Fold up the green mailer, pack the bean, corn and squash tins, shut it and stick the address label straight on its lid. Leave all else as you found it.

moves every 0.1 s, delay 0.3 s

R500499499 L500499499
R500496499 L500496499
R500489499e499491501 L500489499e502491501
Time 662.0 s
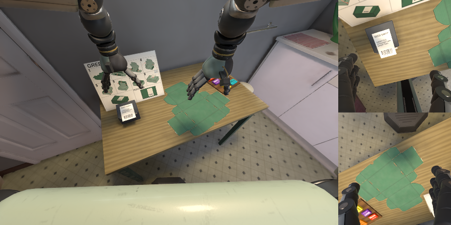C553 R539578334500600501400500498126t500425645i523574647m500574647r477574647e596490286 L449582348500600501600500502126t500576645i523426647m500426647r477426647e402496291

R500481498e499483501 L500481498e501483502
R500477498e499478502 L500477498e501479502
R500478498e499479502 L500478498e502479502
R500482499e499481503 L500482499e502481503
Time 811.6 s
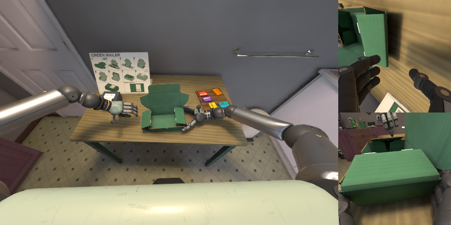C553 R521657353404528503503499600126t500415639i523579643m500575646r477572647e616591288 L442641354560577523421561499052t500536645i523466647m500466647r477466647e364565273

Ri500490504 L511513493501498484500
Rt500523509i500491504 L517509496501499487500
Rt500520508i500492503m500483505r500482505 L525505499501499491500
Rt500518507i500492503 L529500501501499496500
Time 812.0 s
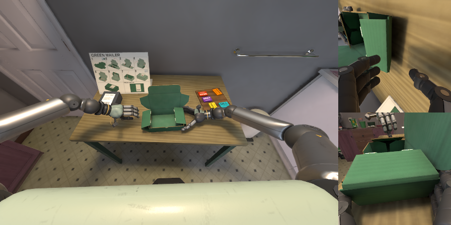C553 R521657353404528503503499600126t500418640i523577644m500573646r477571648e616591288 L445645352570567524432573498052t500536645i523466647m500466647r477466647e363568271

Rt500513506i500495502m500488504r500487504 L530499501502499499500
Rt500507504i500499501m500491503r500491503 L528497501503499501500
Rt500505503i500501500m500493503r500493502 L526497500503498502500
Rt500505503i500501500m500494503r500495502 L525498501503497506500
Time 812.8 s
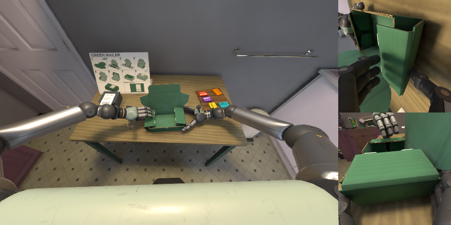C553 R522657353404528503503499600126t500414639i523580643m500576646r477572648e616591288 L468646353570564532433574499053t500536645i523466647m500466647r477466647e368576277

Rt500524509i500489504m500481505r500482504
Rt500524509m500481505r500481504
Rt500524509i500490504 L501500499
Rt500522509r500481505
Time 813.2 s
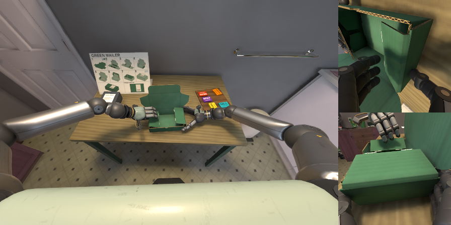C553 R521657353404528503503499600126t500417640i523577644m500573647r477570648e615592288 L471647353556574537421561499053t500537645i523466647m500466647r477466647e371575282

R499501498t500515507i500495502m500487504r500486504
R497501498498499500500t500508504i500498501m500491503r500490503
R495501498t500505502i500502499m500494502r500493502
R493501497499498500500t500503502i500502499m500495502r500496501
R490500497499497500500t500503502i500502499m500497501r500498501 Lt500498500
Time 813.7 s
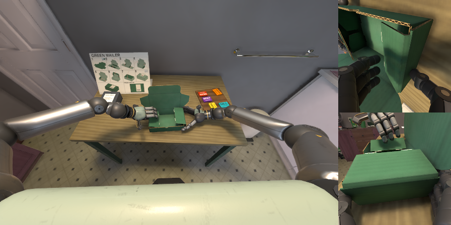C553 R522657353404528503503499600126t500417640i523577644m500573647r477571648e616592288 L471647353556574537421561499053t500537645i523466647m500466647r477466647e372575283

R489500497t500502502i500501500m500497501r500498501
R488500496498497501500t500502501m500497501r500498501
R489499496499496501500t500504502i500499501m500494503r500494502
R490499497t500506503i500496502m500491504r500491503
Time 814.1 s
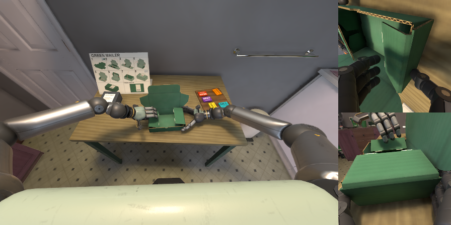C553 R520657354404528502501499600126t500415639i523580643m500576645r477573647e614592289 L471647353556574537421561499054t500538645i523466647m500466647r477466647e371575283

Rt500509505i500493503m500488505r500488504 Lt500496500
R493499496499497501500t500516508i500489505m500483506r500484505 Lt500495500
Rt500521509i500488505m500481506r500481506
R493499496499497500500t500519507i500490504 Lt500494500
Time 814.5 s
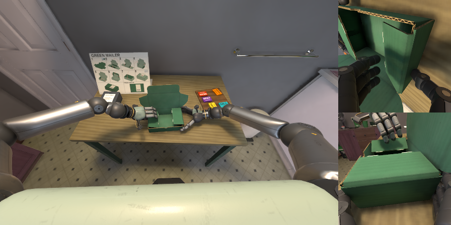C553 R518657353404528500500499600126t500415639i523582642m500577645r477574646e613592290 L471647353556574537420561498055t500539645i523466647m500466647r477466647e371575282

Rt500517507i500492503 Lt500493499
Rt500513505i500495502m500485505r500482505
Rt500511505i500496502m500486505 Lt500492499
Rt500515506i500494502m500484505r500480505 L504501500501500502500t500499500i500503500m500503500r500504500
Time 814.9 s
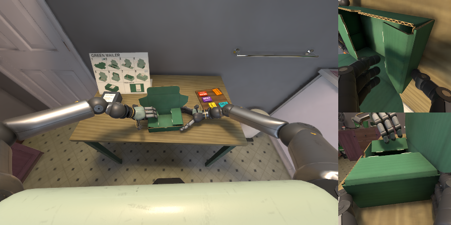C553 R518657353404528500499499600126t500419641i523577645m500574646r477573647e613592290 L471647353556574537420560498055t500539645i523466647m500466647r477466647e371575282

Rt500519507i500492503m500482505r500478505 L504502500503497509500t500500501i500507500m500507500r500507500
R494499496t500518507r500479505 L504503500505495514500i500510500m500510500r500510500
R495499497t500515506i500495502m500486504r500484504 L503505500505494517500i500512500m500512500r500512500
R497499497t500507504i500499501m500491504r500488504 L501508500507494518500t500496500i500500499m500500499r500501500
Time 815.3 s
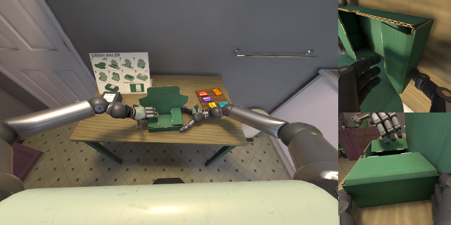C553 R519657353404528500500499600126t500418641i523576645m500574646r477572647e613592290 L471647353552576539418557498054t500538644i523467647m500467647r477467647e372575283

R498499498t500504503i500502500m500494503r500490504 L500509499510494519500t500494499i500498499m500498499r500499499
R498499498t500503502i500503499m500495503r500493503 L500508498512495519500t500490499i500500499m500500499r500500499e527506524
R499499498t500503502i500502499m500495502r500495502 L500507498513496518500
Rm500493502r500492502 L500507498513497517500t500492499i500503500r500503499
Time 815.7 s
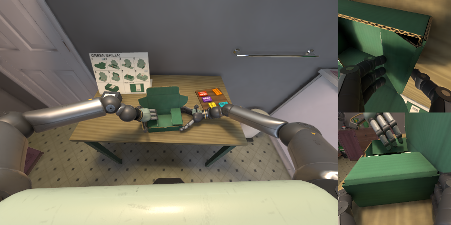C553 R518657353404528499499499600126t500418640i523577645m500574646r477572647e613592290 L471650353528582550406535495045t500538645i523475646m500475646r477476647e379575291

Rt500508504i500497501m500489503r500489503 L499506498512497515500t500493499i500504500m500503500r500504499
Rt500514506i500494503m500486504r500485504 L499506498511498512500t500493499i500504500m500504500r500504500
Rt500518508i500486506m500485505r500484505 L499505498509499509500t500493499i500505500m500504500r500504500
Rt500519508i500486505m500485505r500483505 L499504498506500507500t500492499i500505500m500504500r500504500
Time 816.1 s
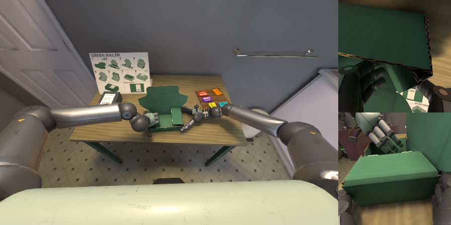C553 R518657353404528498498500600126t500415640i523579643m500575646r477573647e612592291 L470653353502574567401509493036t500530644i523476646m500476646r477477646e393581301

Rt500522508i500485505m500483505r500480504 L500504498505500506500t500491498i500505499m500505499r500505499
Rt500521508r500480504 L500503498504500505500t500490498i500504499m500505499r500505499
Rt500517507i500490504m500485505r500482504 Lt500489497i500504499m500505499r500505499
Rt500514506i500492503m500487504r500485504 Lt500489497i500504499m500504499r500504499
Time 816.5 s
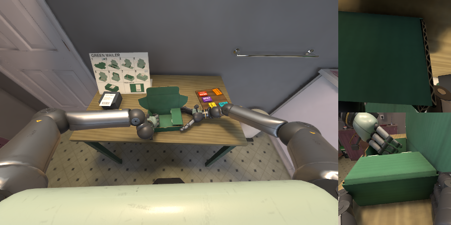C553 R518657353404528498498499600126t500418641i523574646m500572647r477571647e612592291 L470654353494567574400500493029t500527644i523481646m500480646r477481646e397585302

Rt500511505i500494502m500490503r500488503 Lt500488497i500505499m500504499r500504499
Rt500510505i500495502m500492503r500489503 Lt500487497
Rt500508504i500497502m500494502r500491503 Lt500487497i500504500m500503500r500503500
Rt500506503i500498501m500496502r500493502 Lt500486496i500505499m500503499r500503499
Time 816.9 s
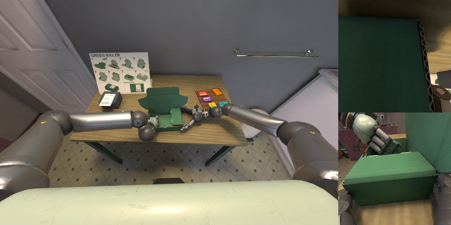C553 R518657353404528498498499600126t500417640i523574646m500572647r477570647e612592291 L469654353492564576400496493021t500524643i523484645m500486644r477487644e399588301

Rt500505503i500498501m500497502r500495502 Lm500503500r500503500
Rt500504502i500498501m500497501r500497501 Lt500491497i500503499m500501500r500501500
Rt500504502i500499501m500498501r500498501 Lt500494499i500500501m500498501r500498501
Rm500496501r500496501 Lt500498500i500498501m500496502r500496502
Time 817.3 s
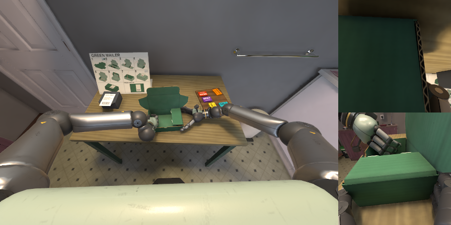C553 R519657353404528498498500600126t500416640i523576645m500574647r477572647e612592291 L469654353492564576400496493014t500521643i523487645m500489644r477490644e399588301

Rt500506503i500495502m500494502r500492502 Lt500494499i500501500m500498501r500498501
Rt500510505i500491503m500491503r500489503 L502501498500500499500t500484495i500506498m500504499r500504499
Rt500512506i500489504m500490504r500488504 L500501498500500498500t500480492i500508497m500507497r500507497
L499501497500500497500t500478492i500509497m500509497r500509497
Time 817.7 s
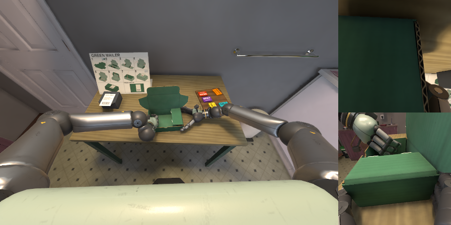C553 R519657353404528498498500600126t500416640i523578645m500574646r477572646e612592291 L469654353492564576400496493018t500522644i523486646m500487645r477488645e399588302

Ri500493503 L501501497500500496500t500479492i500509497m500507498r500507498
L503500497500501494500t500481492i500509497m500506498r500506498
Rt500511505i500494502m500493502 L503499497500501491500t500481492m500507498r500507498
Rt500510505i500494502r500490503 L502499498500500489500t500479491i500508497m500507497r500508497
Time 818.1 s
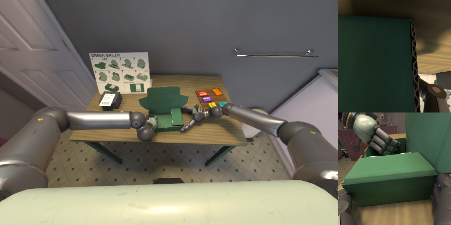C553 R519657353404528498498500600126t500416640i523574646m500573647r477571647e613591291 L468655353493564577400499492006t500516643i523491644m500492643r477494643e398584303

Rt500509505m500494502r500491503 L502498499500500489500t500479490m500508497r500509496
Ri500495502 L502498499500500491500t500478490r500511495
Rt500508504i500496502m500495502 L502498499500500494500i500505498r500512494
Rt500508504m500496501r500492502 L502499499499501498500m500509496r500513494
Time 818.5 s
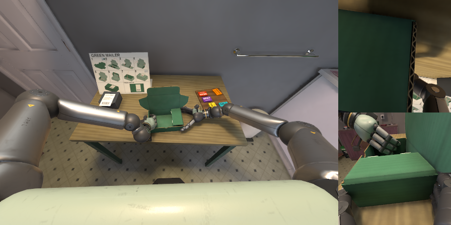C553 R519657353404528498498500600126t500416640i523574646m500573647r477571647e612591291 L468654352501563577401511492004t500516643i523494644m500493644r477493645e397569308

L503499499499501503500t500479490r500514493
L504500499499500506500
Rt500509505i500494503m500495502r500491503 L504501500499499507500
Ri500494502m500496502 L504501500499499508500
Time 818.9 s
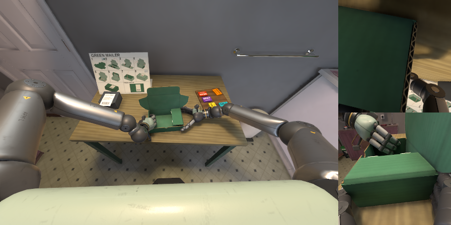C553 R519657353404528498498500600126t500415639i523575646m500573647r477571647e612591291 L468654352504564577401514494004t500515643i523495644m500493644r477492645e398561310

L503501499499500508500
Rt500509504
L502501499500500501500
Rt500508504i500496502r500492503 Lr500510495
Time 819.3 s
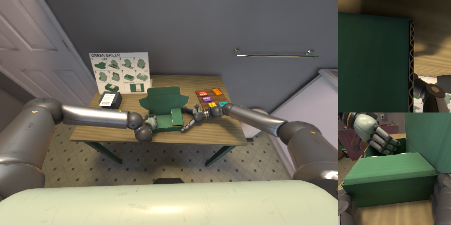C553 R519657353404528498498500600126t500415639i523575646m500573647r477571647e612591291 L468654352496564576400502493003t500515643i523494644m500494644r477494644e397576306

Rt500508505i500495502m500495502r500491503
Rt500506503i500497501m500497501r500494502
R496499499t500502501i500499500m500499500r500498500
R497499499t500501500i500500501m500501500r500501500
R499499499t500500499i500501500m500501500
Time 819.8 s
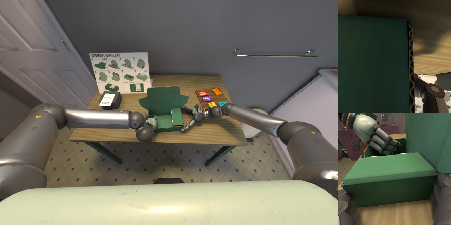C553 R519657353404528498498500600126t500415639i523575646m500573647r477571647e612591291 L468655352494564577400500493003t500515643i523494644m500494644r477495644e397581304

R501499499t500500499m500501500r500501501
R505499499t500499499i500499500m500501499r500500501
R511498500t500496498i500502499m500503498r500503499
R520496501t500494496i500509494m500509494r500509494 Lt500480491i500505498m500509495r500511494
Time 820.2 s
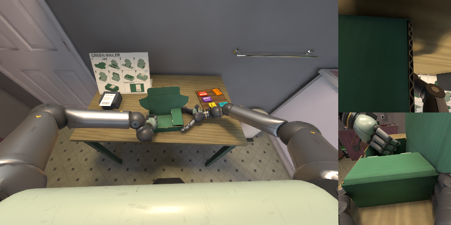C553 R519657353404528498497500600126t500414638i523577645m500575646r477573647e612591291 L468655352494564577400500493003t500515643i523494644m500494644r477495644e398581304

R526495502t500495497i500512492m500510494r500512492 L501501499
R526495502t500498499i500509494
R521496501t500501501i500503498
R512497500t500503502
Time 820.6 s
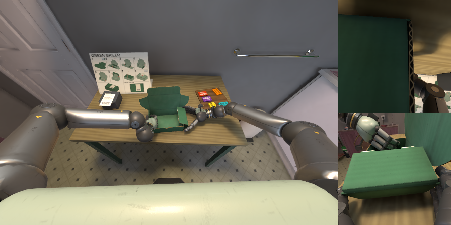C553 R526656354404528497497500600126t500411636i523581643m500580643r477578645e614590290 L469655352495564577400500493003t500515643i523493644m500494644r477494644e398581304

Rm500501499
hold
Rt500501501
hold
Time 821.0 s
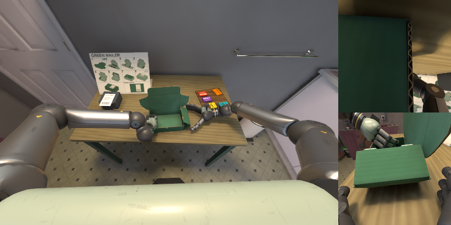C553 R533655354404528497497500600126t500412637i523586639m500585640r477586639e617587289 L469655352495564577400500493003t500515643i523493644m500494644r477494644e398581304

Lm500511495r500512494
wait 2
R508494496503496498500t500502501i500497502m500499501r500499501
R517488494506492497500t500505503i500494504m500495503r500495503
R520483493507491496500t500509506i500491506m500492506r500492506
R519480491508490495500t500510507i500489506m500489507r500489507 Lt500481492i500505499r500513493
R511477489512486493500t500510505i500488504m500489505r500489505
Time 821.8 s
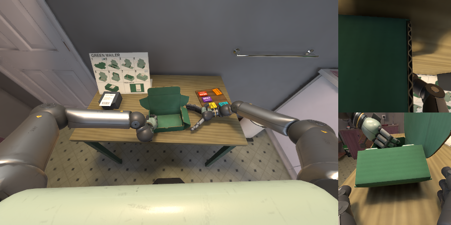C553 R534654353404529495495499600126t500413638i523586639m500586639r477586639e617586290 L469655352495564577400500493003t500515643i523493644m500494644r477494644e398581304

R502474490516483490500t500511504i500488503m500488503r500488503
R494472491520481488500t500511502i500490501m500489501r500488501e499456514
R490471490523479486500t500506500i500490500m500489500r500489500e497455513
R485475492524477485500t500503500i500490500m500489500r500490500e490459517
